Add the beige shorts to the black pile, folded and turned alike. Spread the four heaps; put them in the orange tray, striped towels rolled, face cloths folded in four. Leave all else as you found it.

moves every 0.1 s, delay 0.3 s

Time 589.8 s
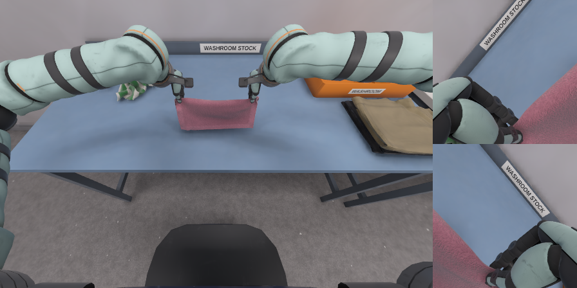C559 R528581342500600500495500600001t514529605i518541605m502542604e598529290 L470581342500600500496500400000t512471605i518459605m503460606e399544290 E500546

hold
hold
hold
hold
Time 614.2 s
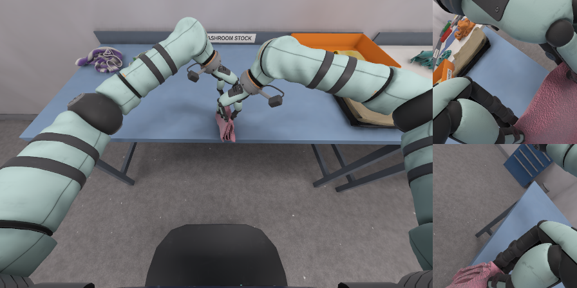C559 R507590327502600500400502500005t511526605i518542606m505544605e593548294 L508590351502600500400502500004t514473605i518456606m505457605e434560301 E500546

R479503499501501495500 L479502499500500495500
R479501499501501495500 L479501499500500495500
R479501498500500495500t508542477 L479502498500500495500
R479501498500500495500i497474484 L479502499499500495500
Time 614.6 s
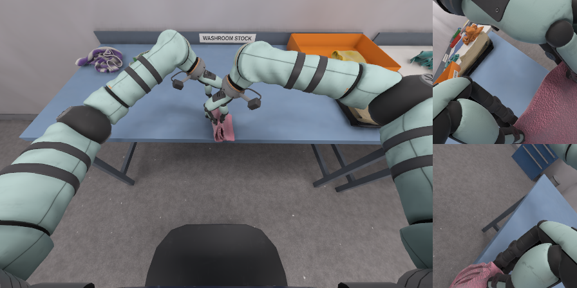C559 R499593327511599500401511500005t511526605i518542605m504543605e583547299 L499593351510599500401510500004t514473605i518456606m505457605e425566299 E500546

R480501499501500495500 L481501499499500495500
R488500499m502486493 L488500499500500497500
hold
Rt508543476
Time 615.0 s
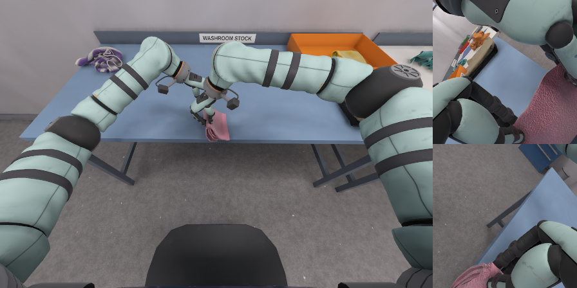C559 R489595327518598499402518500004t510525605i518542605m503543605e572545302 L489595351518598500402518500004t514472605i518456606m505456605e417570295 E500546

Ri496474484
hold
hold
R494503499500500498500t508544476i496474484 L494503498500500498500
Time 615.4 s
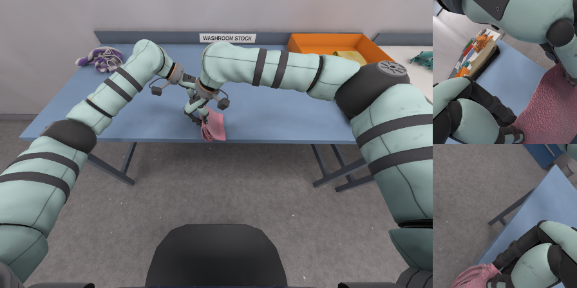C559 R486595327521598500402521500004t510525605i518541605m502542605e568544303 L486595351521598500402521500004t514472605i518456606m505456605e415571294 E500546

R488508499500500497500 L488507498500500496500
R485509499500500496500m502486492 L485509499500500496500
R485509499500500496500 L485509499500500496500
R486509499501500497500t508545475i496474483 L486509499500500496500
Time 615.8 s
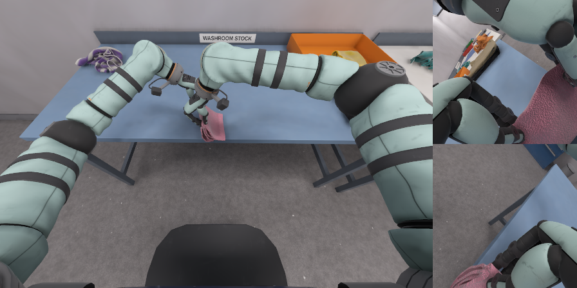C559 R485596327522598500402522500004t510525605i518541605m502542605e566545303 L485596351522598500402522500004t514472605i518456606m505456605e414572293 E500546

R487508498501500497500 L486509499500500497500
R488507498500500496500 L487509499500500496500
R489508499500500496500 L489508499500500496500t505458476
R489508499501500496500 L489507499500500496500
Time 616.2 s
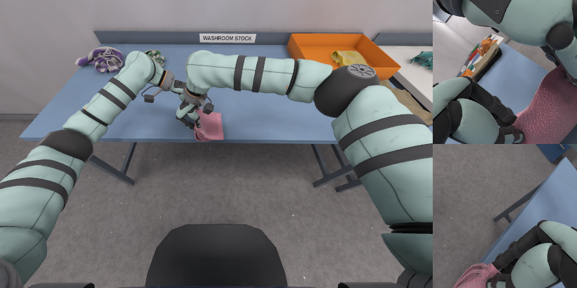C559 R479601327528596500404528500004t511525605i518541605m504542605e557546303 L479601351528596500404528500004t514472605i518456606m505456605e411577290 E500546

R489507499501500496500 L489508498500500496500
R489507499500500496500 L489508498500500495500m499514492
R490507499500500496500 L489507499501500495500
R490506499501500496500 L490506499500500496500
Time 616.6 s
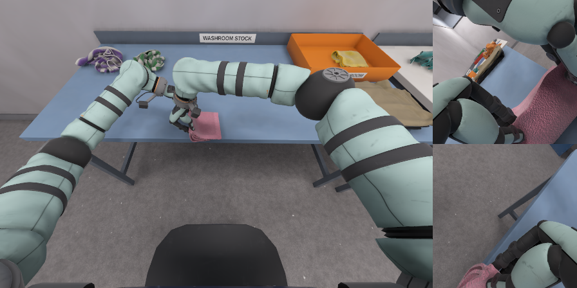C559 R474605327534594500406534500004t510525605i518540605m504541605e548547303 L474605351534594500406534500004t514472605i518455606m505456606e408580287 E500546

R489505499501500496500 L490505499500500497500
R489504498501500497500i496475484 L490504499500500497500
R490503498501500497500 L489503499500500497500
R490502499 L489503498m501515491
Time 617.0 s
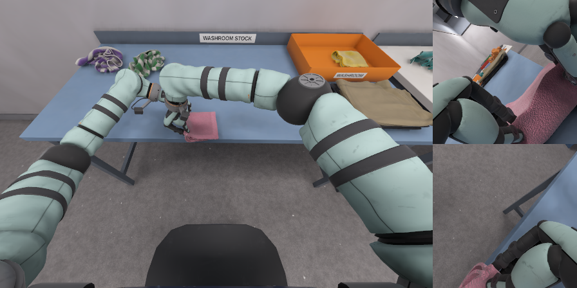C559 R469609327540592500408540500004t510524605i518540605m504541605e539549301 L469609351540591500409540500004t514472605i518455606m503455606e407583285 E500546

R489502499 L489502498
R489501499 L489501499
R490501498 L489501499
R494500498 L494500499
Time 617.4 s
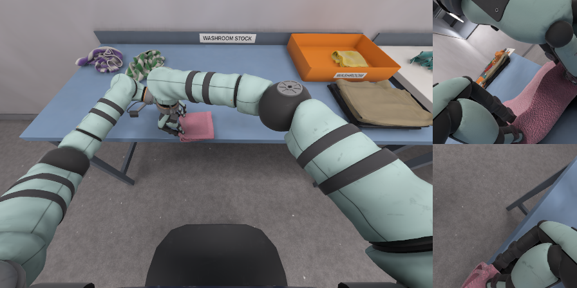C559 R464611327544590500410544500004t510524605i518540605m504541605e530550298 L464611351544590500410544500004t514471605i518455606m503455606e406585283 E500546

L499498499
hold
hold
hold
